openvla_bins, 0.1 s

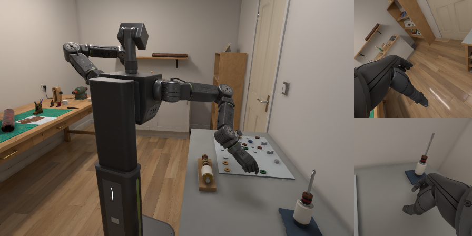R 335 233 914, 37 79 49, 51 27 -82, 27, tips 13 12 105, 13 66 105, 5 36 62, -8 33 55, -18 32 49. L -325 -293 1481, -2 95 31, -38 28 -88, 81, tips 13 10 103, 18 -89 104, 3 -89 105, -11 -90 102, -24 -88 86. Base. Camera 626, 2 -95 -31

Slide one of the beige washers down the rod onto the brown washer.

122 127 145 128 121 127 84 128 128 128 128 128 128 128 128 128 128 128 128 128 128 128 128 128 128 128 128 128 255 128 128 128 128 128 128 128 128 128 128 128 128 128 128 128 128 128 128
